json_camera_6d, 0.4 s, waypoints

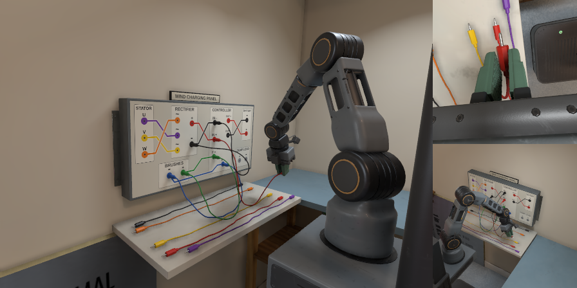R 271 108 969, 24 89 39, 71 12 -69, 13. Base. Camera 378, 3 -99 -15
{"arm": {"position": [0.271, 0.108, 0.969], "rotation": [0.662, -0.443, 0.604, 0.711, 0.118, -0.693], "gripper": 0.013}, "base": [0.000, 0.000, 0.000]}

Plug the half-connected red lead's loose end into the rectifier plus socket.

{"arm": {"position": [0.215, 0.018, 0.913], "rotation": [0.292, -0.500, 0.815, 0.951, 0.063, -0.302], "gripper": 0.000}, "base": [0.000, 0.000, 0.000]}
